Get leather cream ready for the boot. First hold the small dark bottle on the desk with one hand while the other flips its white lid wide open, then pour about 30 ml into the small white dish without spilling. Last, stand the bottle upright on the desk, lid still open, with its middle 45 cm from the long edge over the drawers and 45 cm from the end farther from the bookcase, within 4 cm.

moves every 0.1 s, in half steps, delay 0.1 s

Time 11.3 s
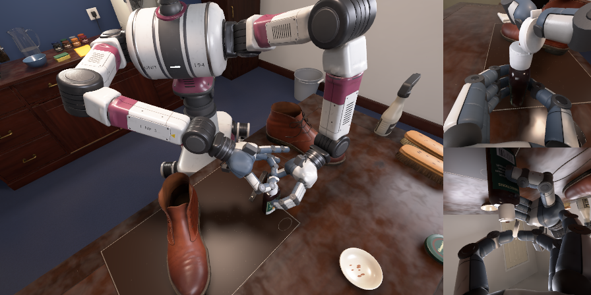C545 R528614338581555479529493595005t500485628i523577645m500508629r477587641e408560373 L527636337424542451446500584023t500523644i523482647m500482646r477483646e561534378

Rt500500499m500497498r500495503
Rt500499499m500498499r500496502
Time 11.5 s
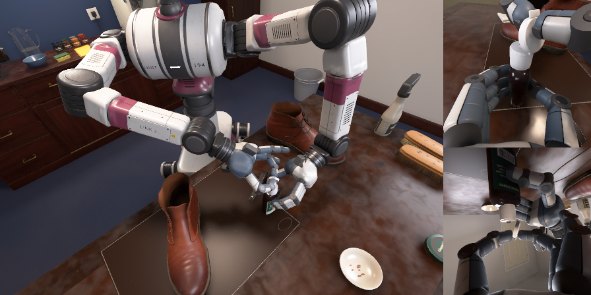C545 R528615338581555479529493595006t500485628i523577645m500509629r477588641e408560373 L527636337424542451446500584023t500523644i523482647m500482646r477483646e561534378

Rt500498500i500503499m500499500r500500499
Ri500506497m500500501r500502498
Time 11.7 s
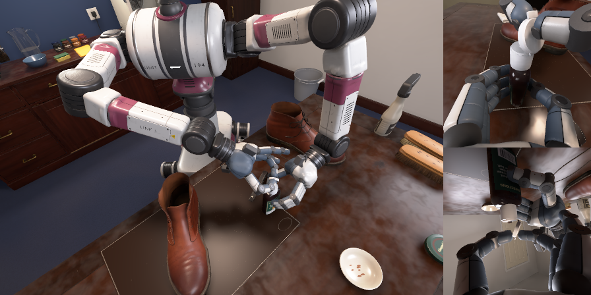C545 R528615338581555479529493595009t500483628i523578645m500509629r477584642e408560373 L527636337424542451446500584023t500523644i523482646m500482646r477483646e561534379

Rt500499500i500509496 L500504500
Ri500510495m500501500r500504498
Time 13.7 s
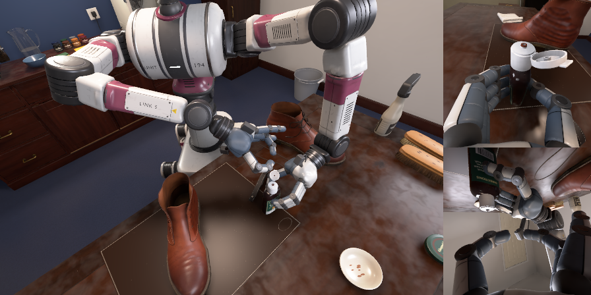C545 R527607349580556479530493595020t500480629i523595636m500517630r477598633e406552374 L527636337424542451446500584023t500523644i523483646m500482646r477483646e561534379

R501500498i500507494r500504496 Lt500465481r500519492
R499496497i500505496
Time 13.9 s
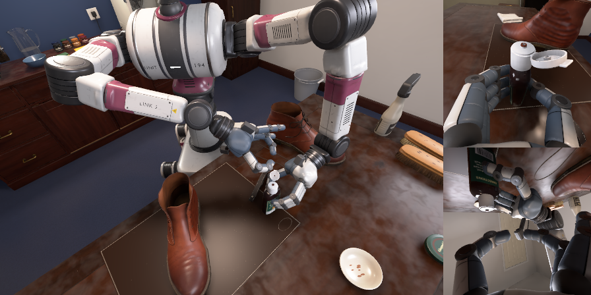C545 R528607349580556479530493595020t500480629i523600631m500517630r477601631e406552374 L527636337424542451446500584023t500523644i523483646m500482646r477483646e561534379

R494482498r500502498
R485466500e481478503 L500502500
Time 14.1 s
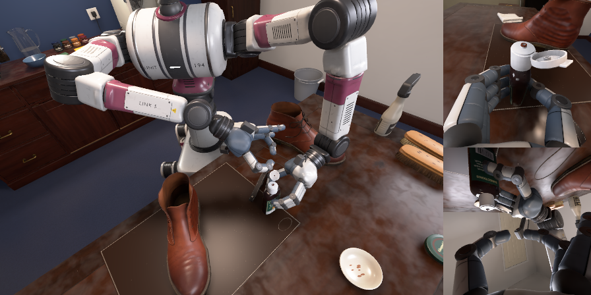C545 R527606349580556479530493595020t500480629i523602629m500517630r477599632e406551374 L527636337424542451446500584023t500523644i523483646m500482646r477483646e561534379

R471448501e465466505 L501494498502500501500
R455440503 L503484493505498504500
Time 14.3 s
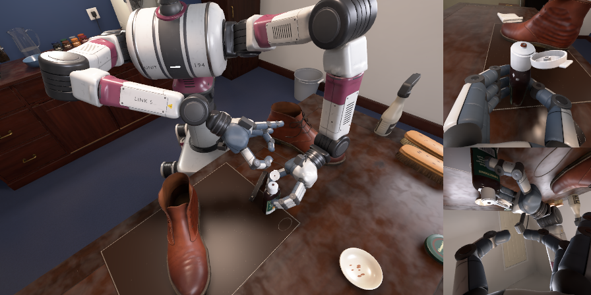C545 R524600349580556479530493595020t500480629i523603629m500517630r477600632e402547374 L527636337424542451446499584023t500523644i523483646m500482646r477483646e561534379

R435448506r500504497 L512470481511492515500
R417462507 L520462472518486525500
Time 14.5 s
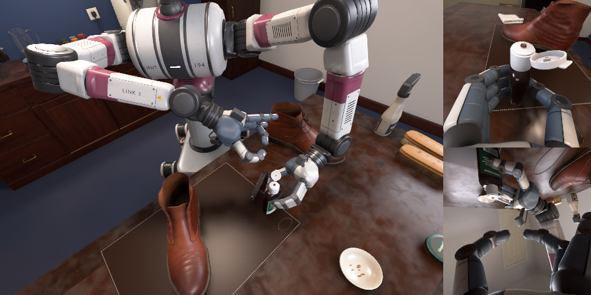C545 R518594350580556479530493595020t500480629i523603629m500517630r477601631e395542376 L528633335423540451444494582023t500523644i523483646m500482646r477483646e561532380

R404476508r500502498e407478516 L528464458525478534500
R395486508e398488521 L532474448531474541500
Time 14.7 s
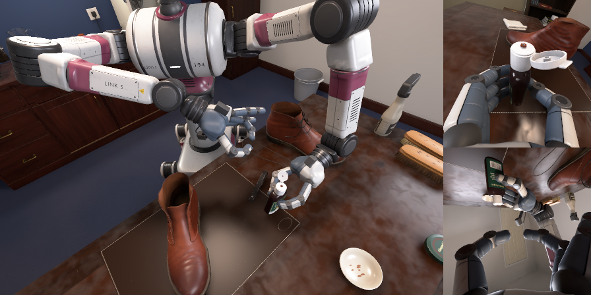C545 R511592350580556479530493595020t500480629i523603629m500517630r477603629e391540376 L530630332422537449441484579023t500523644i523483646m500482646r477483646e562532380

R393492508e396492526 L536486445533472546500
R393492508e397494533 L536494444535472547500
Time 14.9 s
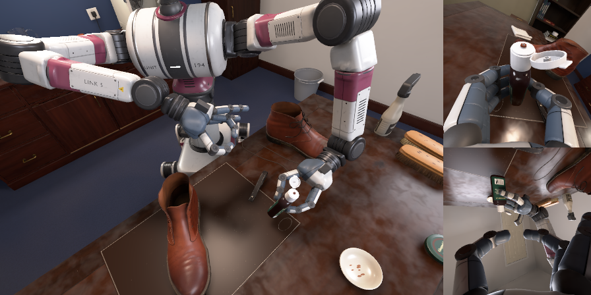C545 R496590351581555479530493595020t500480629i523603629m500518630r477603629e374538380 L535627325422530445437461567023t500523644i523483646m500482646r477483646e565535381

R392492510e399500540 L538502444535472547500
R392490510e398510547 L536506444535472547500
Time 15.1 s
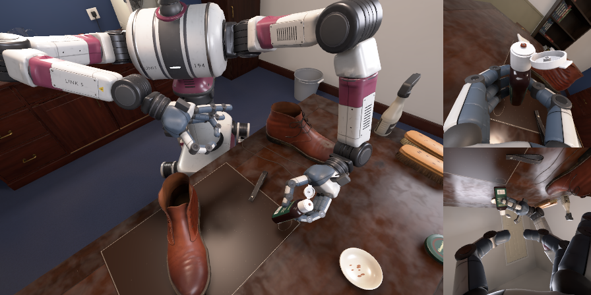C545 R488589352581555479530493595020t500480629i523603629m500518630r477603629e369538382 L538627320423526442439447558023t500523644i523483646m500482646r477483646e566537380

R392490510e399522551 L537514446535472547500
R393492508502502501500e402534555 L536520445535470547500
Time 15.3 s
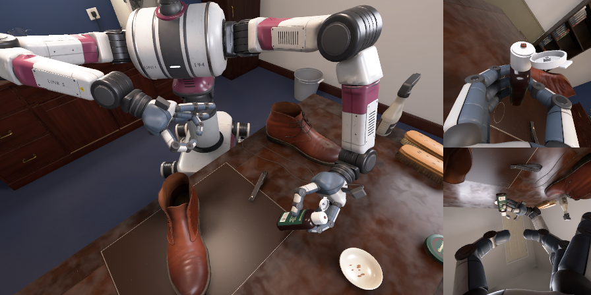C545 R474587354581555479530493595020t500480629i523603629m500518630r477603629e353539390 L542628313425519436446426541023t500523644i523483646m500482646r477483646e568545380

R393494508e403540562 L535522447534472544500
R392492510e412542567 L530520454530474538500
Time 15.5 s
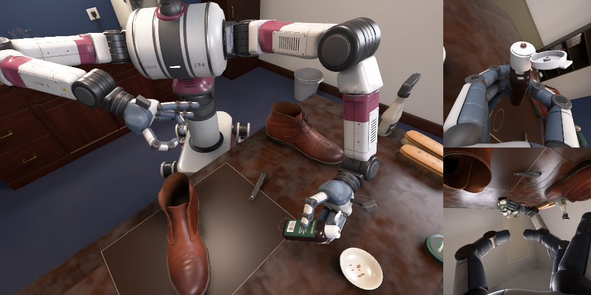C545 R463586354580555478531493595020t500480629i523603629m500518630r477603629e343543397 L546630307429516431456414526023t500523644i523483646m500482646r477483646e569550379

R392490510e418544572 L523516464523480529500
R391492507 L516510476516486519500
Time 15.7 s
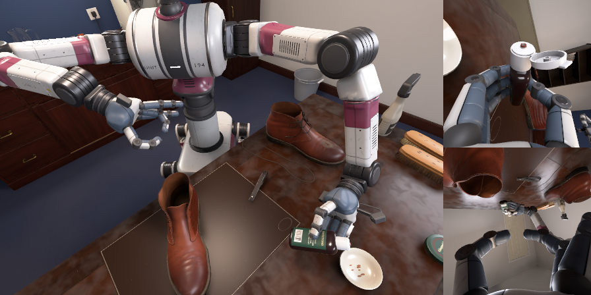C545 R451585356580555478531493595020t500480629i523603629m500518630r477603629e334547405 L549632303433514427465408515023t500523644i523483646m500482646r477483646e569554379

R391492507 L507506488
R392492510 L501502498503498503500
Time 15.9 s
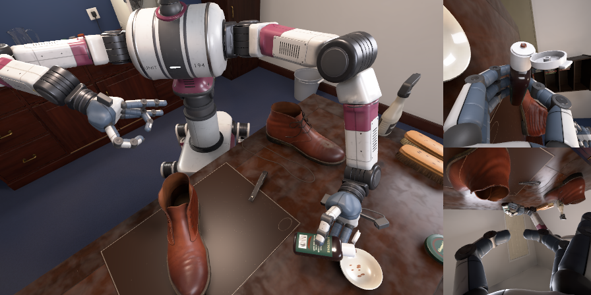C545 R440584356580556478531493595020t500480629i523603629m500518630r477603629e327551413 L550632301434514426468406511023t500523644i523483646m500482646r477483646e570555379

R392490510
R394492506 L500502500500498500500
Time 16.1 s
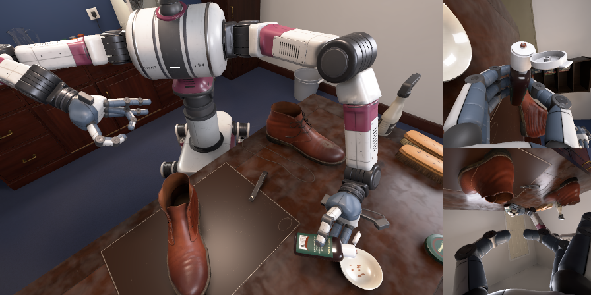C545 R429583358580555478531493595020t500480629i523603629m500518630r477603629e321554422 L550632301434514426469406510023t500523644i523483646m500482646r477483646e570555379

R398492506
R407492505 L500500500
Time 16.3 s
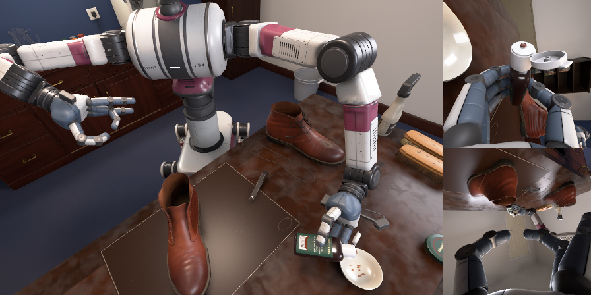C545 R420582358580555478531493595020t500480629i523603629m500518630r477603629e319555426 L550632301435514426469406510023t500523644i523483646m500482646r477483646e570555379

R429494505
R451498504
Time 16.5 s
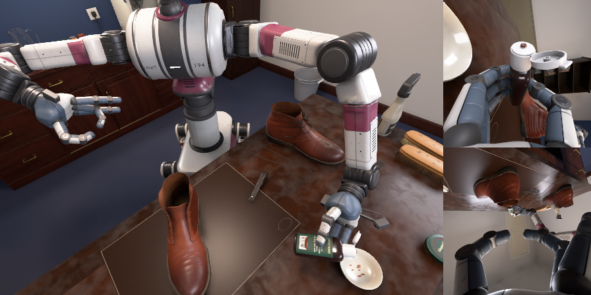C545 R411581359580555478531493595020t500480629i523603629m500518630r477603629e317557433 L550632301435514425469406510023t500523644i523483646m500482646r477483646e570555379

R476500501
hold
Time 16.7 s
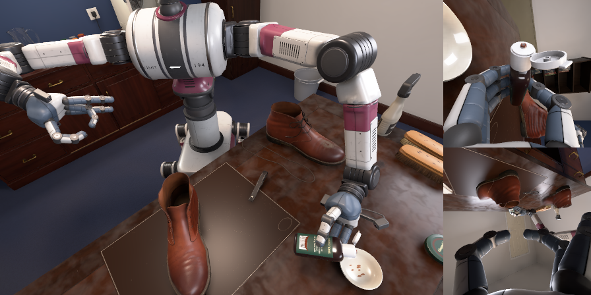C545 R407580360580555478531493595020t500480629i523603629m500518630r477603629e316557437 L550632301435514425469406510023t500523644i523483646m500482646r477483646e570555379

hold
L500502500501500503500
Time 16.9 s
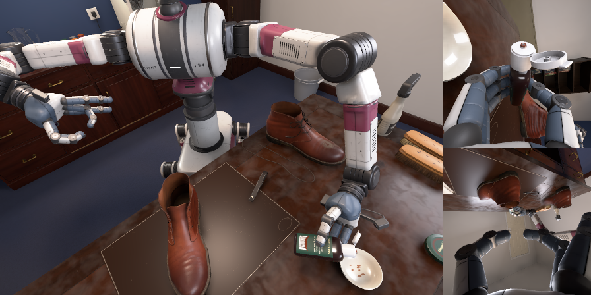C545 R407580360580556478531493595020t500480629i523603629m500518630r477603629e315557438 L550632301435514425469406510023t500523644i523483646m500482646r477483646e570555379

L497508501512498514500
L493516501523496527500
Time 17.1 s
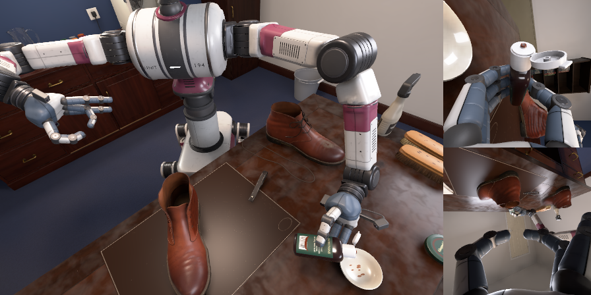C545 R407581360580556478531493595020t500480629i523603629m500518630r477603629e315557437 L550633301435514426472404507023t500523644i523483646m500482646r477483646e570556379

L494516500529494534500
L496514498529494534500
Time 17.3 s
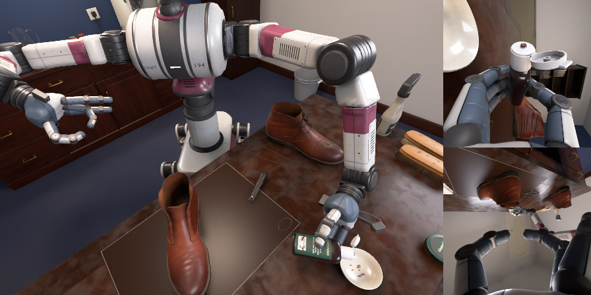C545 R407581359580556478531493595020t500480629i523603629m500518630r477603629e315557437 L549635301434514426484401496023t500523644i523483646m500482646r477483646e570557379

L496506498529494534500e495506496
L497496497529494534500
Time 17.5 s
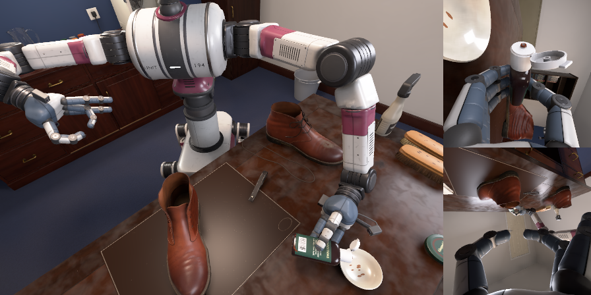C545 R407580359580556478531493595020t500480629i523603629m500518630r477603629e315557437 L549636301434514426497401485023t500523644i523483646m500482646r477483646e570558378

L500486496529494534500
L502482494528494531500
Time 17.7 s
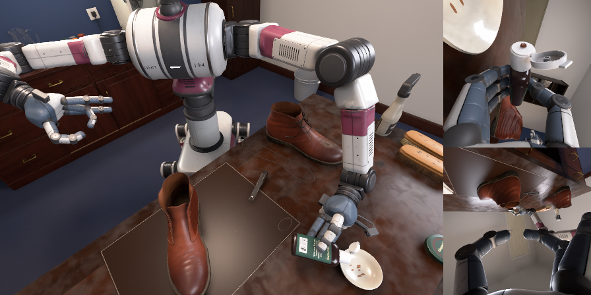C545 R407581359580556478531493595020t500480629i523603629m500518630r477603629e315557437 L548635301434514426509404474023t500523644i523483646m500482646r477483646e570557378

L502486496518496520500
hold
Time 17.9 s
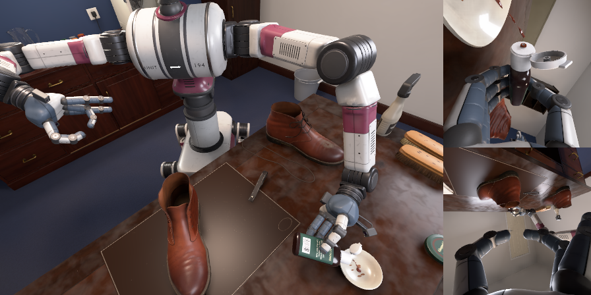C545 R407580360580556478531493595020t500480629i523603629m500518630r477603629e315557437 L549633300435514426518407467023t500523644i523483646m500482646r477483646e570556379

hold
hold
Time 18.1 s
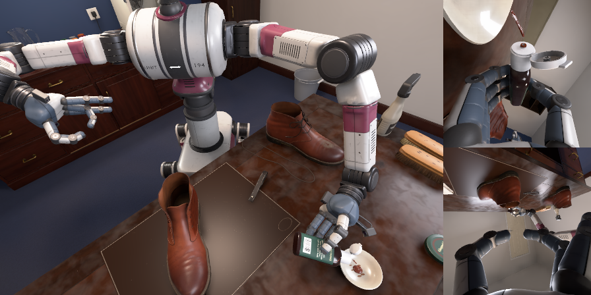C545 R407581359580556478531493595020t500480629i523603629m500518630r477603629e315557437 L549633300435514426518407467023t500523644i523483646m500482646r477483646e570556379

hold
hold
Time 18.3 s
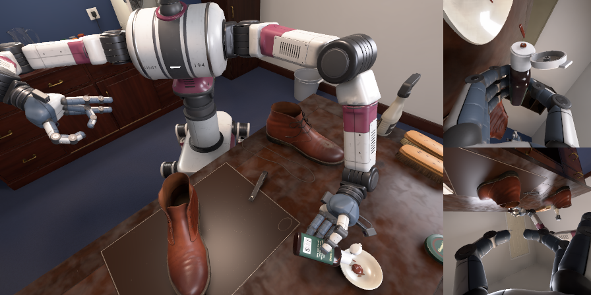C545 R407581359580556478531493595020t500480629i523603629m500518630r477603629e315557437 L549633300435514426518407467023t500523644i523483646m500482646r477483646e570556379

hold
hold
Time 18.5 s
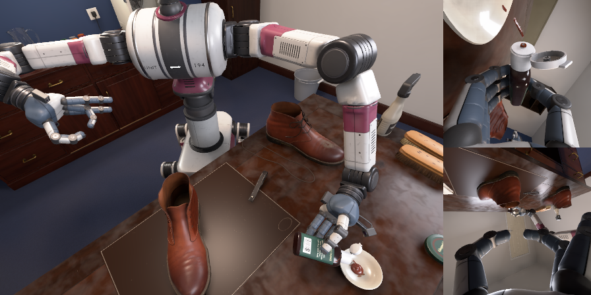C545 R407581359580556478531493595020t500480629i523603629m500518630r477603629e315557437 L549633300435514426518407467023t500523644i523483646m500482646r477483646e570556379

hold
hold
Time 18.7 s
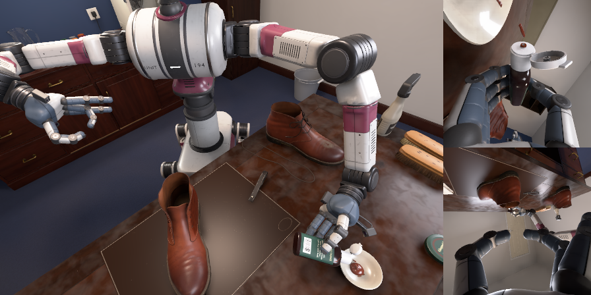C545 R407581359580556478531493595020t500480629i523603629m500518630r477603629e315557437 L549633300435514426518407467023t500523644i523483646m500482646r477483646e570556379

hold
hold
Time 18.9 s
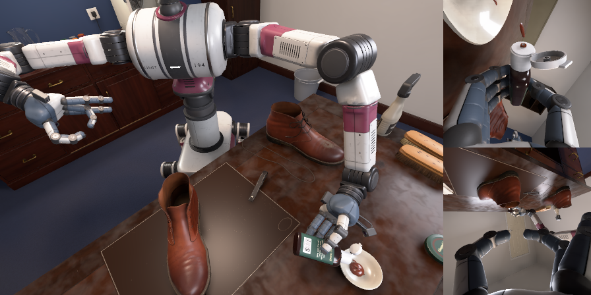C545 R407581359580556478531493595020t500480629i523603629m500518630r477603629e315557437 L549633300435514426518407467023t500523644i523483646m500482646r477483646e570556379

hold
hold
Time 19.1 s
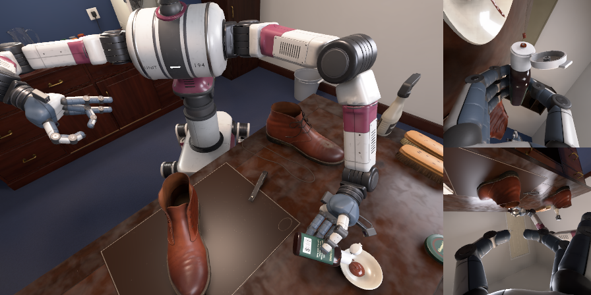C545 R407581359580556478531493595020t500480629i523603629m500518630r477603629e315557437 L549633300435514426518407467023t500523644i523483646m500482646r477483646e570556379

hold
Lt500465482i500522490r500519493
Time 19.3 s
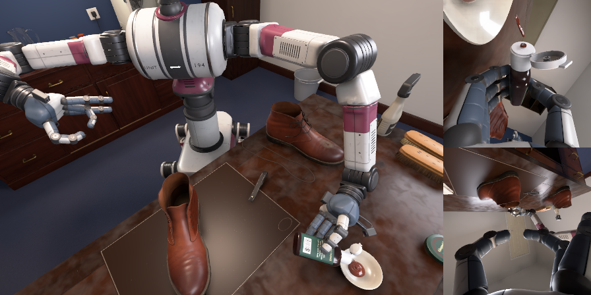C545 R407581359580556478531493595020t500480629i523603629m500518630r477603629e315557437 L549633300435514426518407467023t500523644i523483646m500482646r477483646e570556379

hold
hold
